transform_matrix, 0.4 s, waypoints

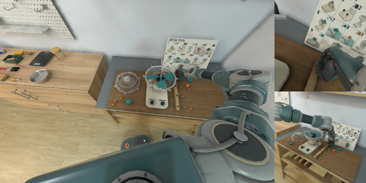R 566 -494 43, 10 25 -96, 94 -35 1, 1, tips 18 34 106, 20 56 108, 7 43 68, -10 40 60, -21 40 54. Base. Head -14 60. Camera 118 -23 725, 48 -11 -87, -23 -97 0
matrix: 0.331 0.938 0.100 0.566 0.905 -0.346 0.249 -0.494 0.268 0.008 -0.963 0.043; gripper: 0.001; thumb: 0.018 0.034 0.106; index: 0.020 0.056 0.108; middle: 0.007 0.043 0.068; ring: -0.010 0.040 0.060; little: -0.021 0.040 0.054
base: 0.000 0.000 0.000
head: -0.236 1.052

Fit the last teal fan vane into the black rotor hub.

matrix: 0.153 0.987 0.052 0.560 0.951 -0.161 0.265 -0.469 0.270 0.009 -0.963 0.119; gripper: 0.000; thumb: 0.019 0.041 0.103; index: 0.021 0.049 0.103; middle: 0.007 0.043 0.065; ring: -0.010 0.041 0.057; little: -0.021 0.041 0.052
head: -0.223 1.050
